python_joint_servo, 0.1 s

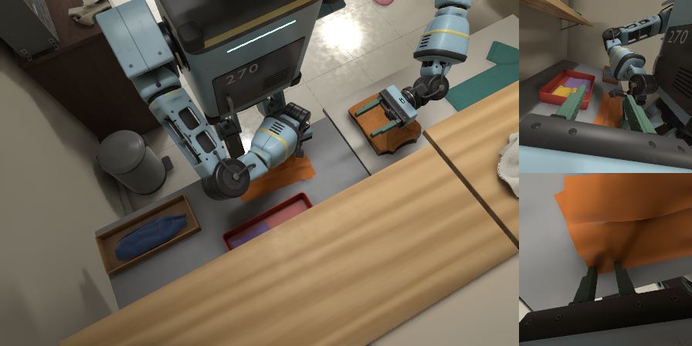R joints 74 -2 -116 105 55 -76 125, 194 59 14, 1 0 -100, -13 -99 0, 29. L joints 85 76 -111 112 0 52 53, 322 211 248, -1 -100 -9, -100 1 1, 65. Torso joints 500. Base. Camera 610 -234 1045, -35 13 -93, 47 88 -6
right.servo_j([1.286, -0.033, -2.026, 1.825, 0.958, -1.325, 2.178])
right.gripper.move(0.029)
left.servo_j([1.487, 1.332, -1.940, 1.955, 0.006, 0.914, 0.927])
left.gripper.move(0.065)
torso.move(0.500)
base.move(0.000, 0.000, 0.000)

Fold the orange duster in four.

right.servo_j([1.285, -0.031, -2.030, 1.823, 0.956, -1.324, 2.178])
left.servo_j([1.488, 1.332, -1.940, 1.956, 0.006, 0.913, 0.927])
